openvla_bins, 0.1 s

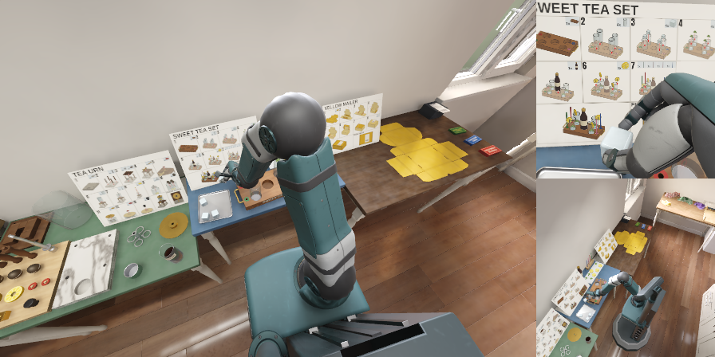R -201 -7 800, -62 45 65, 6 -80 60, 14, tips 15 27 124, 15 68 125, 6 44 69. Base. Head -13 53. Camera 798, 0 -61 -80

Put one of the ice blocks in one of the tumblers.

145 117 129 128 133 135 0 128 128 128 128 128 128 128 128 128 128 128 128 128 128
